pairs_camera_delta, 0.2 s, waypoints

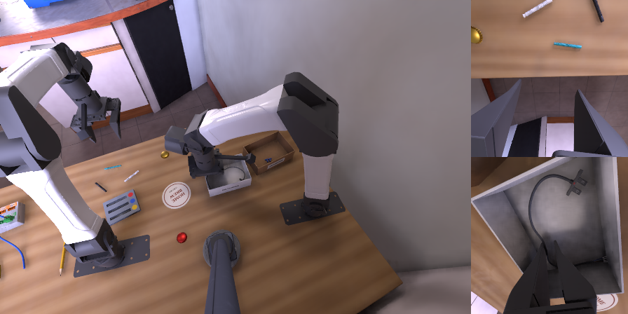R -48 48 692, -4 43 90, 14 90 -42, 14. L -414 -62 657, 1 54 84, -98 16 -10, 75. Camera 632, 0 -54 -84

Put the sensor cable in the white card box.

R: position x=+1 y=-1 z=-1 rotation rx=-0.1 ry=+0.3 rz=-0.2 | L: position x=+0 y=+0 z=+0
